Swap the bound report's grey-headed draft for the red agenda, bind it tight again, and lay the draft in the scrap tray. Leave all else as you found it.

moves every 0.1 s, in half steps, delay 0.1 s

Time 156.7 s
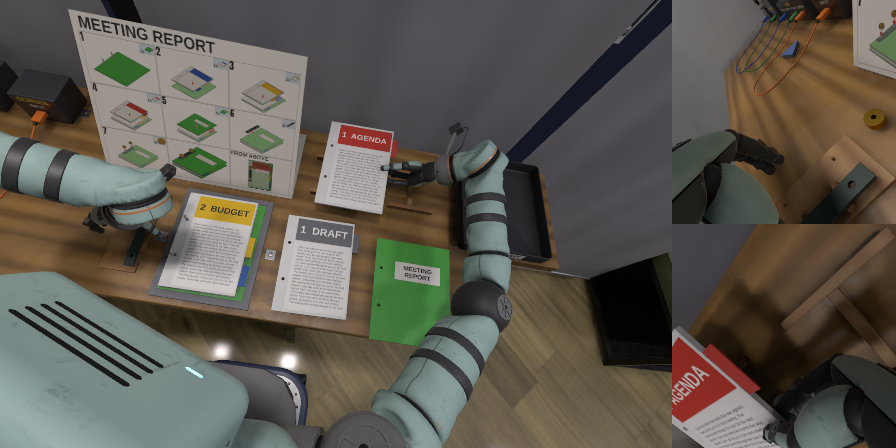C564 R545649353401501515501600500000t512535604i518546605m504548604e579630269 L419652316500600500599500490081t513510603i518411604m503410605e376580306

R487490411
R486490411500498500500
R486492411
R486492411500498500500
R487492411500498498500e523506427
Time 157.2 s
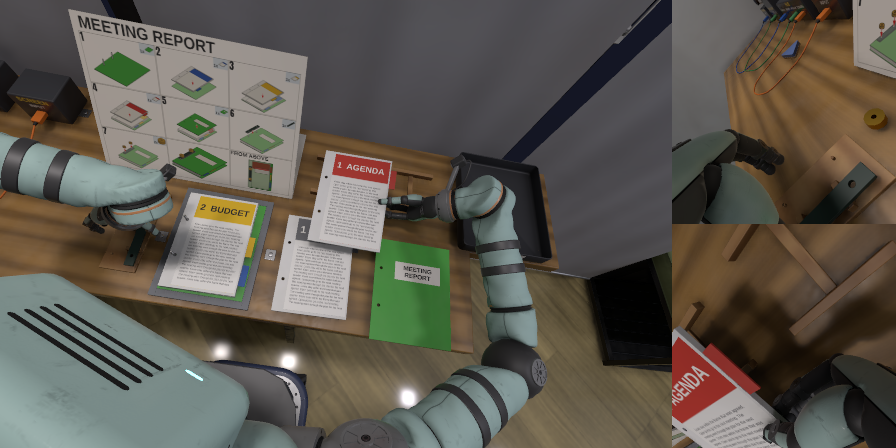C564 R542647330401502515502600500000t512535604i518546605m504548604e590633246 L419652316500600500599500490081t513510603i518411604m503410605e376580306

R488490415
R487492419
R489492435500498500500
R493494457
R494496477t507531481i498476487
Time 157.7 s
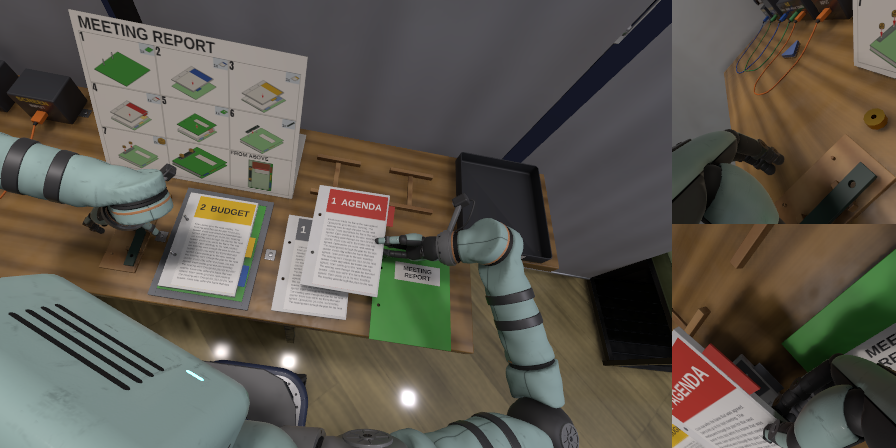C564 R540646310401504515504600500000t512535604i518546605m504548604e594633230 L419652316500600500599500490081t513510603i518411604m503410605e376580306

R496496490
hold
hold
hold
R498498498 L498498498
